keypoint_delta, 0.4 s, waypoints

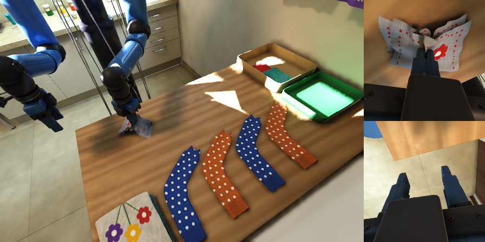R -499 451 396, 0 100 -1, 41 -1 -91, 54. L -256 551 468, 0 100 0, -93 0 36, 2. Base. Camera 601, -7 77 63, 100 8 0

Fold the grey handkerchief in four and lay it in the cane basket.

R500500500 L509435500510502497515499488 B500500500
